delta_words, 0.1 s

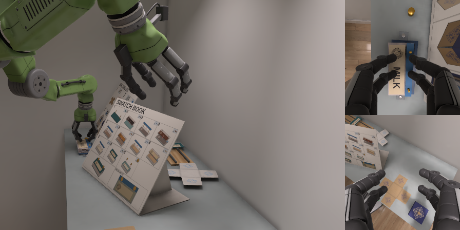R -16 96 634, 37 79 49, 80 0 -60, 63, tips 18 -40 147, 18 40 147, -18 40 147, -18 -40 147. L -370 442 1404, -9 97 25, 94 0 34, 22, tips 18 19 146, 18 -19 147, -18 -19 147, -18 19 147. Base. Camera 496, 1 22 97, 100 -6 0

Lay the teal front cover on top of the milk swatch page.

R right 0 open 1t500500500i500501500m500500500r500501500 L up 12 tipaway 0 close 1t500500500i500500499m500500500r500500500 B500500500
